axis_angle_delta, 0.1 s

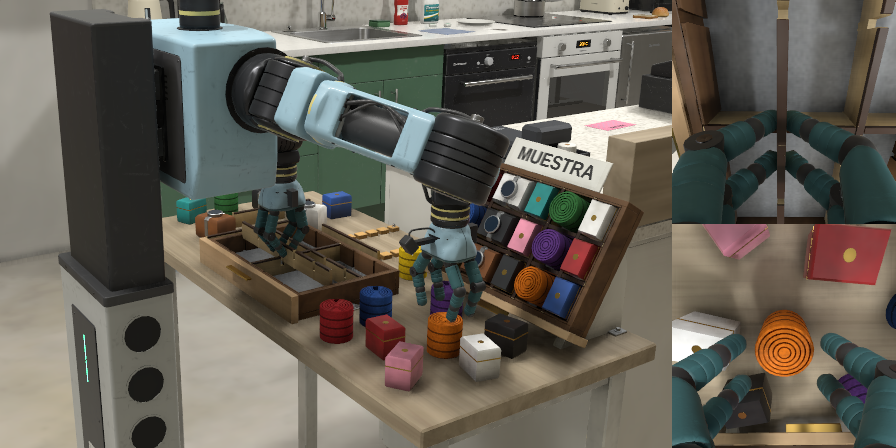R 331 -273 87, 0 0 -100, 0 100 0, 55, tips 19 -36 131, 19 35 131, -19 35 131, -19 -35 131. L 271 135 68, 1 0 -100, 100 1 1, 0, tips 19 6 130, 19 -9 130, -19 -10 130, -19 6 130. Base. Camera -555 -1282 662, 53 79 -32, 83 -55 1

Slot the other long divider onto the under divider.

right position: 0.0 0.0 0.0; rotation: -0.87 0.49 -0.05 0.1; gripper: 5.5; thumb: 0.0 0.0 0.0; index: 0.0 0.0 0.0; middle: 0.0 0.0 0.0; ring: 0.0 0.0 0.0
left position: 0.0 0.0 -0.7; rotation: -0.78 -0.26 -0.57 0.1; thumb: 0.0 -2.3 -1.4; index: 0.0 3.8 -3.0; middle: 0.0 3.8 -3.0; ring: 0.0 -3.5 -2.9
base: 0.0 0.0 0.0
